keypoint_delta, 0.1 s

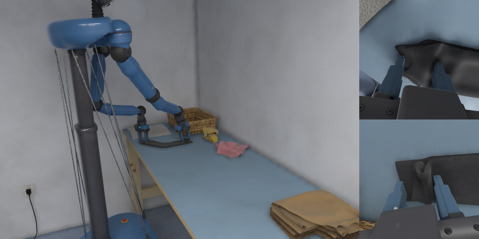R 8 765 2150, 21 97 10, -88 23 -41, 45. L -303 771 2185, 1 100 0, 85 -1 -52, 46. Base. Camera 788, -1 28 96, 100 5 0

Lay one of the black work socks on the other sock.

R499495497505499503497502499 L496494503506500498498501503 B500500500
